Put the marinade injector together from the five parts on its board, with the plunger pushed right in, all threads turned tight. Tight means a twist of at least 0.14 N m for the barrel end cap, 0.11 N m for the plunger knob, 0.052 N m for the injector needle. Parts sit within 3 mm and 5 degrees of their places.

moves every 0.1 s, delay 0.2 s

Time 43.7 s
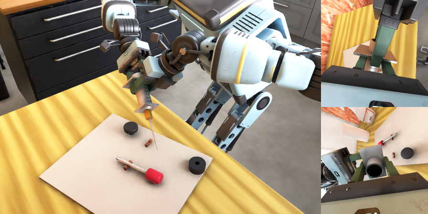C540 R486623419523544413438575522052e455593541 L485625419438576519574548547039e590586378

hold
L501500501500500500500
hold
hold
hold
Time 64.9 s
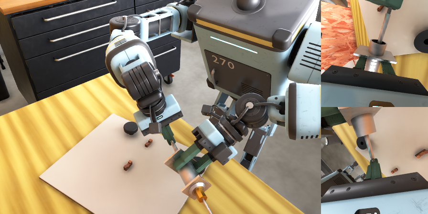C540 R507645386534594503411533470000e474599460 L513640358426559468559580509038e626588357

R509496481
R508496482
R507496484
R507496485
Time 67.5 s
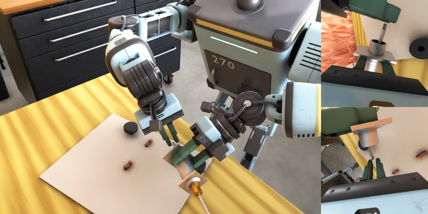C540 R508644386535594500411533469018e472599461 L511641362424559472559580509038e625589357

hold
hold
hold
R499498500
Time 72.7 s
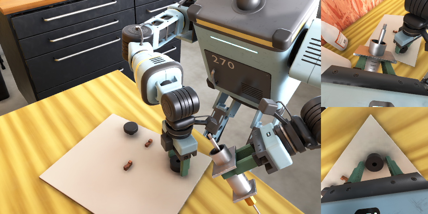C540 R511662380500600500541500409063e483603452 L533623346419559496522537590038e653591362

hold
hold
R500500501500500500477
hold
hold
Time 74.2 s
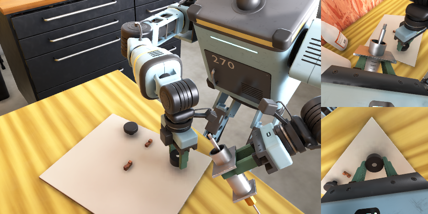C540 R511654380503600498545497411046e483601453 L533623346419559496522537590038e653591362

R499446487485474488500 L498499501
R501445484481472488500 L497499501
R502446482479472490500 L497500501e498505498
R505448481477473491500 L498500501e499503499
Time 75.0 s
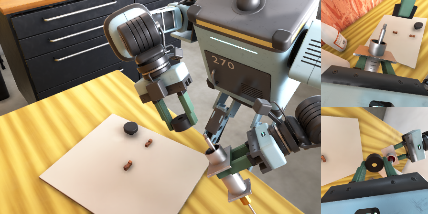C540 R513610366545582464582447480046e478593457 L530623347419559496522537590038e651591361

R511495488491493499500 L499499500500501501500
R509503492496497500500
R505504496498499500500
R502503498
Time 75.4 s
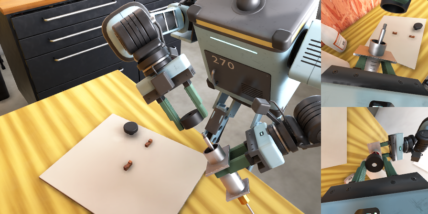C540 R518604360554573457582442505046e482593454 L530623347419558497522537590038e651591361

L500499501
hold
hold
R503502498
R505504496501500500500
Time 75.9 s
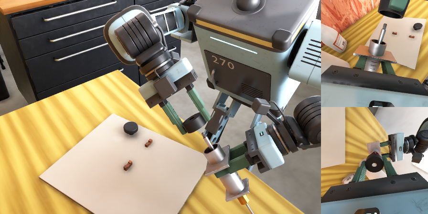C540 R518605359554572456582442506046e483594454 L530623347419558496522537590038e651591361

R506505494
R506505494
R506506495
R506506496
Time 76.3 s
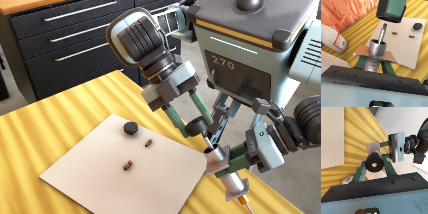C540 R520606357554572457582442505046e485594452 L530623347419558497522537590038e651591361

R506507496
R505507495
R505507496
R504506497
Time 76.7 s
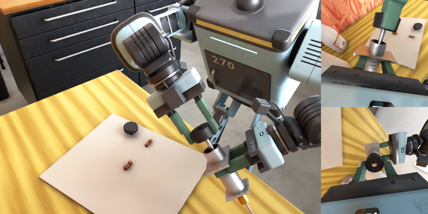C540 R523609355554572457582442505046e487596451 L530623347419558497522537590038e651591361

R504505498
R503503498
R502502498500499500500
R500502498
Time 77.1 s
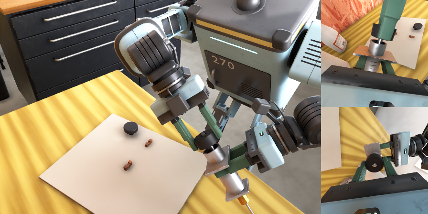C540 R525612354554573457582442505046e488597450 L530623347419558497522537590038e651591361

R500501498
R500501498
hold
R499501499
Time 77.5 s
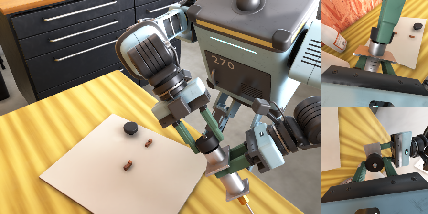C540 R525613353554573458581442506046e490597449 L530623347419558496522537590038e651591361

hold
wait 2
R499501499
R499501498
R498501498
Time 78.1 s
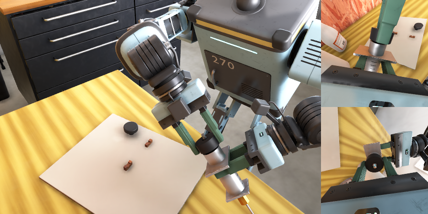C540 R525613352555572458581442506046e491597448 L530624347419558496522537590038e650591361

R498500498
hold
hold
hold
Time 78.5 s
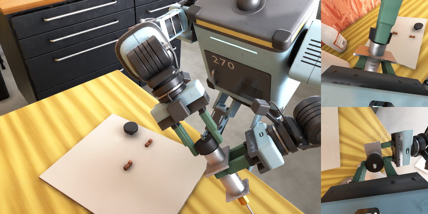C540 R524613351555572458581442506046e491597448 L530624347419558496522537590038e650591361

hold
R500501500
R501501500
R501501501
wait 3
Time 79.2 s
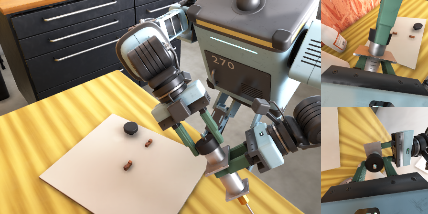C540 R525613352554573458582442506046e491597448 L530623347419558496522537590038e650591361

L501499500
R501500500
R502502499
R504504498
R504505498
R505505497502502499500
R505505497508510494500
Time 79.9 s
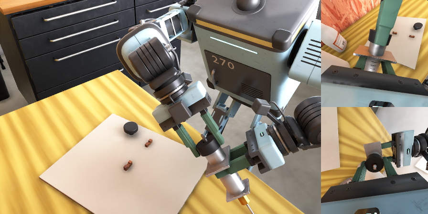C540 R525614351554572458581442506046e492597448 L530624347419558496522537590038e651591361

R505505498515520488500
R504505498523530483500 L498496503499500500500
R502502499528536478500
R502501499530538477500
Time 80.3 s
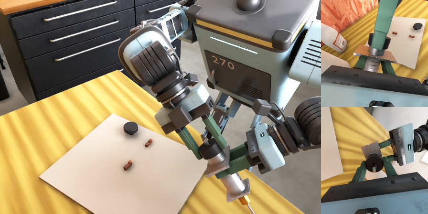C540 R527615350555572458575435486047e492598447 L530624347419558497522537590039e651591361

R502501499530539477500
R502501499530539477500
R502501499530539477500 L499498502
R502502499530540476500e498495501
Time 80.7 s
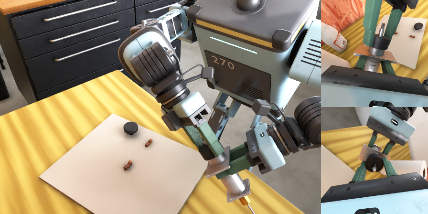C540 R527616350555572458526437427046e492597447 L530624347419558496522537591038e651591361

R501502500530540476500
R501501500529539477500
R502501500529539477500
R503501499530540476500
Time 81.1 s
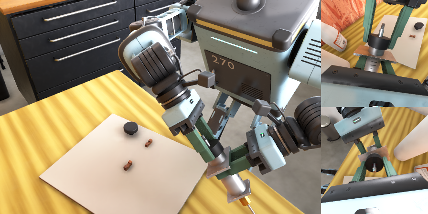C540 R527616350555572457459478412046e491595448 L530624347419559496522537590038e651591361

R502500499530540476500
R502501498530539476500
R501501498529539476500
R501501499529540477500
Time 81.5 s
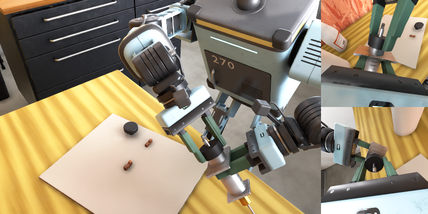C540 R527616350554572457418534454046e491594449 L530624347419559496522537590038e651591361

R501501499530540477500
R501501499530540476500
R501501499530540477500
R500501499529540477500
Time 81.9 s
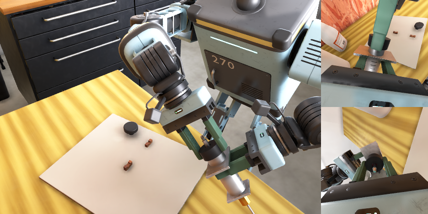C540 R527616350554573457430567526046e491592449 L530624347419559496522537590038e651591361

R500501499529540477500
R500500500530540477500
R500500500530540477500
R500500500530540477500
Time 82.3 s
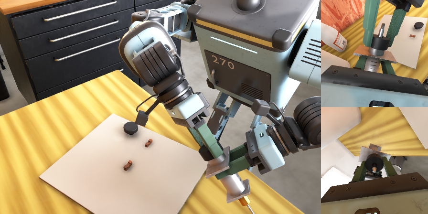C540 R527616351554573458487557581046e492590449 L530624347419559496522537590038e651591361

R499500500530540477500
R499499500530540477500
R499499500529538478500
R499499501522529483500
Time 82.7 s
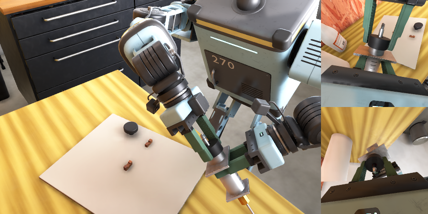C540 R527615351554573458553509584046e492588450 L530624347419558496522537590038e651591361

R499499501514518489500
R499499501507509495500
hold
hold
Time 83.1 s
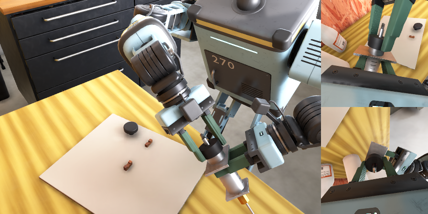C540 R527615351555573458580468550046e492587450 L530623347419558496522537590038e650591361

R499499501500500500511
hold
hold
hold
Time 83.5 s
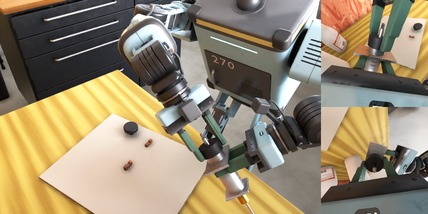C540 R526615351554573458581466547053e492586450 L530623347419558496522537590038e651591361

R500500500499498501500
R500500500492490506500
R500500501484480512500
R500500501476469518500
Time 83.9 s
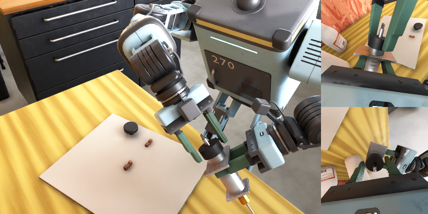C540 R526615351555573458581467548057e492586450 L530623347419558496522537590038e651591361

R500500500471462523500
R500499500468459524500
R500499500467458524500
R500500500467459525500
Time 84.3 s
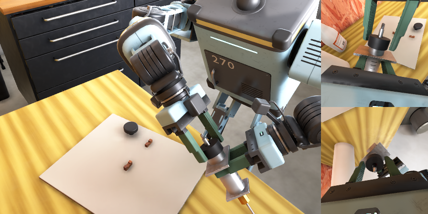C540 R526615351554573458555507583057e492588450 L530623347419558496522537590038e651591361

R500500500468459525500
R500500500468458525500
R501500500468458525500
R500500500467458525500
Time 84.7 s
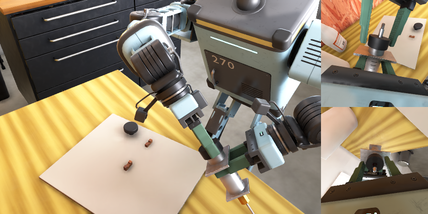C540 R526615351554572457486558580057e491590450 L530623347419558496522537590038e651591361

R500500501467458525500
R500500501468459525500
R500499500468458525500
R500500500468458525500
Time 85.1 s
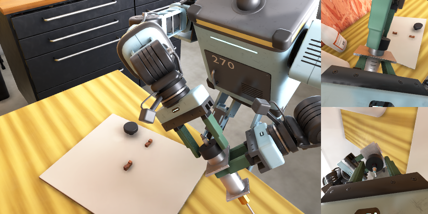C540 R526615351555572457427566517057e490593449 L530623347419558496522537590038e651591361

R500500500467458524500
R500500500467458525500
R500500500468459525500
R501499501468458525500
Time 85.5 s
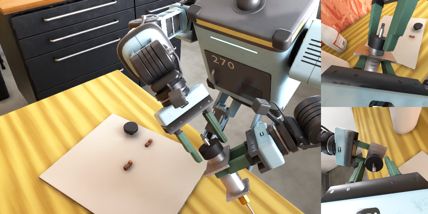C540 R526615351555572457423525442057e491595449 L530623347419558496522537590038e651591361

R500500500467458525500
R500500500468458525500
R500500500468458525500
R500500500467458525500
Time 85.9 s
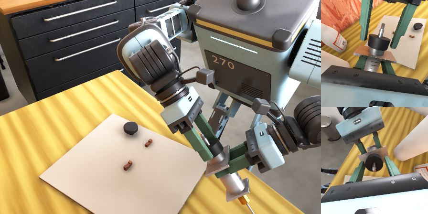C540 R526615351555572457475465410057e491596448 L530623347419558496522537590038e651591361

R500500501467459525500
R500499501468459525500
R500500500470461524500
R501500500478471517500
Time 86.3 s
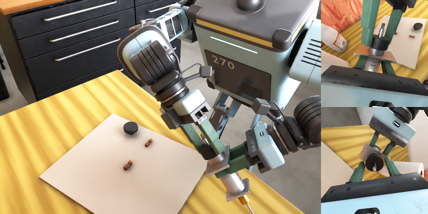C540 R526615351555572457547431444057e491597448 L530623347419558496522537590038e651591361

R500500500487484509500
R499500500495493504500
hold
R501499500500500500500
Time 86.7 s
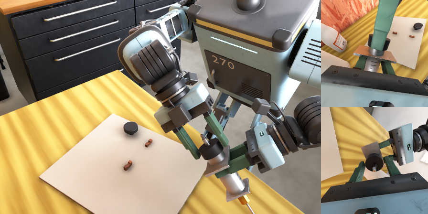C540 R526615351555572457578438495057e492598448 L530623347419558496522537590038e651591361

hold
R500500501500500500482
hold
hold
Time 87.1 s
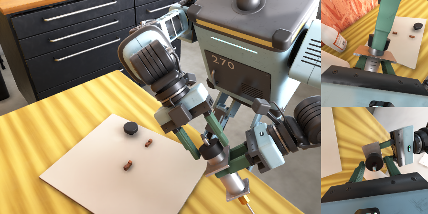C540 R526615351555572458579438497057e492598448 L530623347419558496522537590038e651591361

R500500500
R500500500501502499500
R500500500508510494492
R500500500515520488500
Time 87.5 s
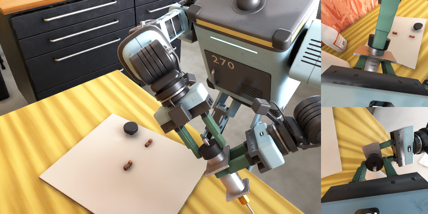C540 R526615351555572458579438497046e492598448 L530623347419558496522537590038e651591361

R500500500522529483500
R500500500528536479500
R500500500530539477500
R500500500530539477500
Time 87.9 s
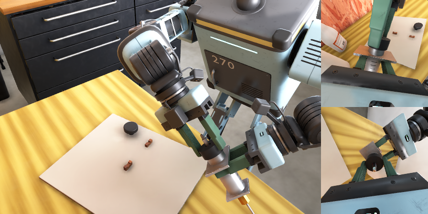C540 R526615351555572458562431463046e492598448 L530624347419558496522537590038e651591361

R500500500530539477500
R500500500530539477500e499493501
R501500500530539476500
R501500500530539476500
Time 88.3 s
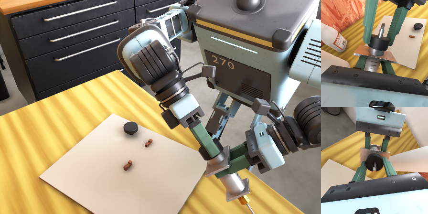C540 R526615351555572457501449414046e491597448 L530623347419558496522537590038e651591361

R500499500530538477500
R500500500530538476500
R501500500530539476500
R500500500530539476500
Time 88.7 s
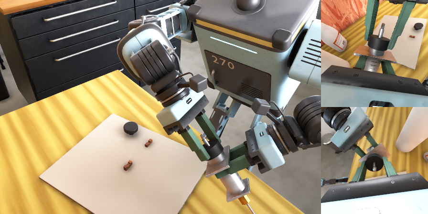C540 R526615351554572457439499421046e491594449 L530623347419558496522537591038e651591361

R500500500530539476500
R500500500530539476500
R500499500530539476500
R500500500530539476500
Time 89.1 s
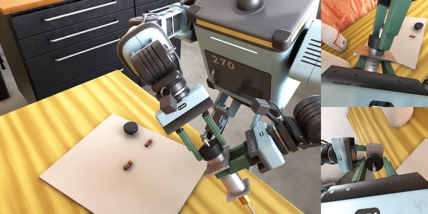C540 R526615351554572457416551479046e491593449 L530624347419559496522537590038e650590361

R500500499530539476500
R500500499530539476500
R500500499529539476500
R500500500528537477500
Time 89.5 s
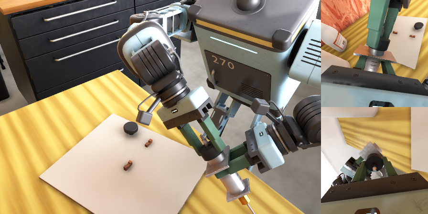C540 R526615351554573458448569551046e491591449 L530624347419559496522537590038e650590361

R500500500522529482500
R500500499516521487500
R500500499513517490500
R500500499512516491500
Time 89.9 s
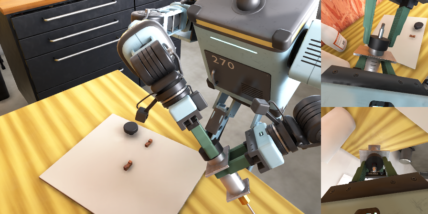C540 R526615351555572458506547588046e491590450 L530624347419559496522537590038e650590361

R500500500511516491500
R500500500511516490500
R500500500512516490500
R500500499512516490500
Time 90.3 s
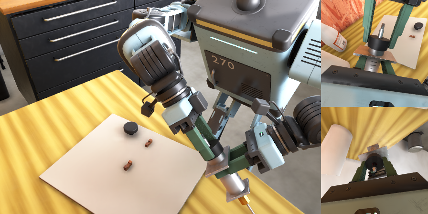C540 R526615351555573458535526590046e492589450 L530624347419558496522537590038e650591361

R500500499512516491500
R500500500511516491500
R500500500511516491500
R500500500511516491500
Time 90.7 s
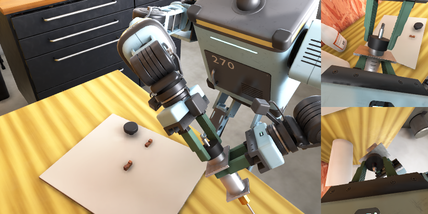C540 R526615351555572458558503581046e492588450 L530624347419558496522537590038e650591361

R500500499509512493500
R500500499506508495500
R500500500500500500500 L500499500500500500500
hold
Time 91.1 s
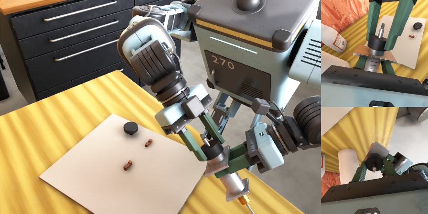C540 R526615351555572458573484567046e492587450 L530624347419559497523536590039e650591361

hold
hold
hold
R501500500502504498500
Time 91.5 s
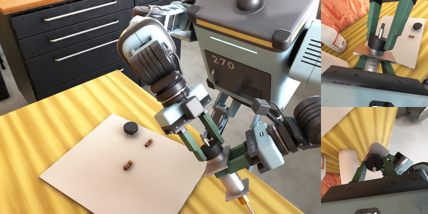C540 R526615351555572458573483566046e492587450 L530624347419558497523537590038e650591361

R501500501506508495500
R500500501507509494500
R500500500507509494500
R501499500504506496500
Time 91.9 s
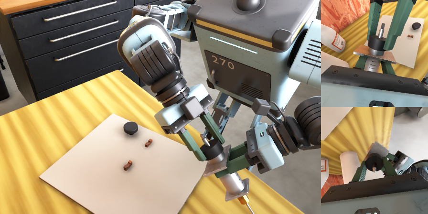C540 R526615351555572458576477560046e491587450 L530624347419559499524535590039e650591361

hold
hold
hold
R501500499501502498516
hold
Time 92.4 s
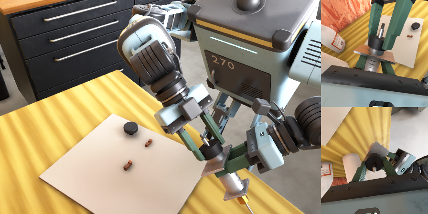C540 R526615351554572458579473555046e491587450 L530623348419559499525535590038e650591361

R501500500
hold
R499498501
R497495503
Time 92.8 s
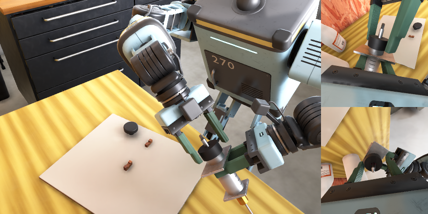C540 R527615351555572458579471554062e491587450 L530624347419559497523536590038e650591361

R493490506
R488484510500500501500
R484483514498496503500
R482486517495491507500
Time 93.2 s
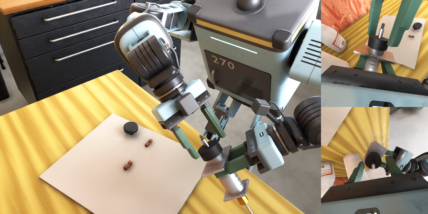C540 R524612353555572457579471553062e490586452 L530624347419559497523536590038e650591361

R480495520491483513500
R480504522486474519500
R481513523483467523500
R481518525483463524500
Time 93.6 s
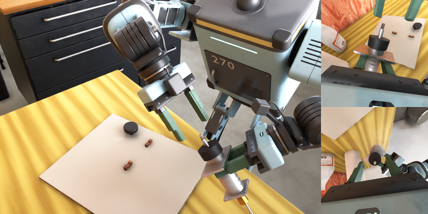C540 R516608361552576460570489570062e483582457 L530624347419559497523536590038e650591361

R481519525484461525500
R481520525484459525500
R482520525485457523500
R481519525487457522500
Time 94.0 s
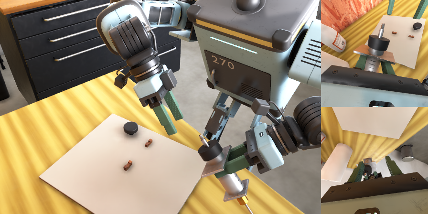C540 R508615371543584467518528594062e474584464 L530624347419559497523536590038e650591361

R481519525488456522500
R481519525489455521500
R481519525490454519500
R481519525492454518500e488505513
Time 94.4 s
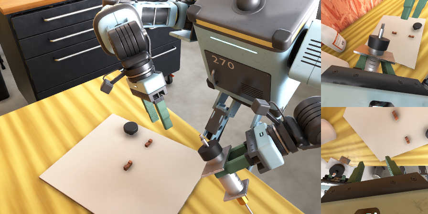C540 R499624383533591476446539575062e467587470 L530624347419559497523536590038e650591361

R481519525493453518500e489503513
R481518524494452517500
R480519525496452515500
R480519525498452514500
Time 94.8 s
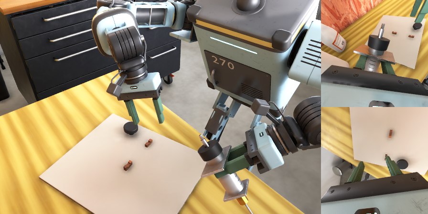C540 R491633394521596484404523514062e462590476 L530624347419559497523536590038e650591361

R481519525499451513500
R481518525500451512500
R482517523502454511500e493504512
R484516521503458509500e494502512
